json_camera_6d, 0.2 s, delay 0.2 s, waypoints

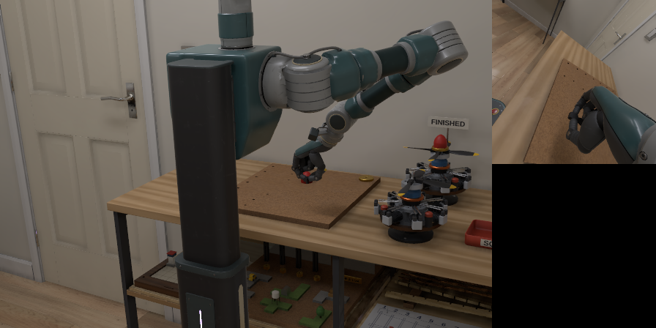R 173 49 1747, 4 95 30, -74 -17 66, 2, tips 17 34 106, 18 57 108, 7 45 63, -10 43 56, -22 42 50. Base. Camera 695, -5 -95 -30
{"arm": {"position": [0.173, 0.049, 1.747], "rotation": [-0.676, 0.251, -0.693, -0.735, -0.173, 0.655], "gripper": 0.002, "thumb": [0.017, 0.034, 0.106], "index": [0.018, 0.057, 0.108], "middle": [0.007, 0.045, 0.063], "ring": [-0.010, 0.043, 0.056], "little": [-0.022, 0.042, 0.050]}, "base": [0.000, 0.000, 0.000]}

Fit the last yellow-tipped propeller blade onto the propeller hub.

{"arm": {"position": [0.190, 0.045, 1.739], "rotation": [-0.558, 0.279, -0.781, -0.828, -0.123, 0.548], "gripper": 0.000, "thumb": [0.018, 0.040, 0.103], "index": [0.020, 0.050, 0.104], "middle": [0.007, 0.045, 0.063], "ring": [-0.010, 0.044, 0.056], "little": [-0.022, 0.042, 0.050]}, "base": [0.000, -0.001, 0.000]}
